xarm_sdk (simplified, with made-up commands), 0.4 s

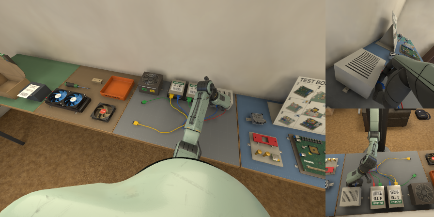R 736 -96 40, 25 1 -97, 19 -98 4, 2, tips 24 40 129, 24 69 132, 8 54 76, -13 52 68. Base. Head 23 54. Camera 97 28 743, 55 23 -81, 39 -92 0
arm.set_servo_cartesian([735.7, -96.2, 40.3, 177.4, -14.3, 11.6])
arm.set_gripper_position(15)
arm.move_thumb(23.9, 40.3, 129.2)
arm.move_index(24.2, 68.6, 131.6)
arm.move_middle(8.0, 54.2, 76.0)
arm.move_ring(-13.4, 51.6, 67.7)
base.move(0.0, 0.0, 0.0)
head.move(22.7, 53.7)

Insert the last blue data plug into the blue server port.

arm.set_servo_cartesian([736.6, -95.8, 37.2, 177.4, -14.3, 11.6])
arm.set_gripper_position(26)
arm.move_thumb(24.0, 39.3, 129.2)
arm.move_index(24.2, 69.6, 131.6)
arm.move_middle(8.0, 54.2, 76.1)
arm.move_ring(-13.4, 51.6, 67.8)
base.move(-0.1, 0.0, 0.0)
